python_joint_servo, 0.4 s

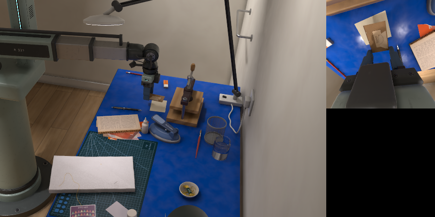R joints -96 92 135 126 0 -92 12, -25 756 61, 1 0 -100, 99 -10 1, 48. Camera 1457 980 1119, -79 -8 -60, -16 98 8
arm.servo_j([-1.671, 1.609, 0.135, 0.126, -0.006, -1.614, 0.204])
arm.gripper.move(0.048)

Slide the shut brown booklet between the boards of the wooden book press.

arm.servo_j([-1.668, 1.590, 0.156, 0.147, -0.002, -1.593, 0.171])
arm.gripper.move(0.046)
